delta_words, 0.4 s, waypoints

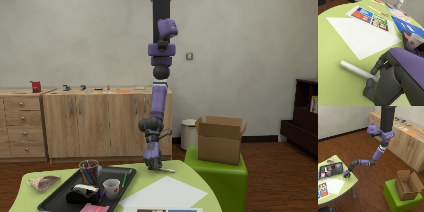R -2 525 1046, 25 96 -7, -24 -1 -97, 0, tips 17 37 104, 18 61 105, 7 33 73, -8 29 66, -18 31 59. Base. Camera 1187, 0 20 98, 100 1 0

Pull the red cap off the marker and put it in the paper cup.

R down 9t500497500i500502500m500501502r500500501l500500502 B500500500
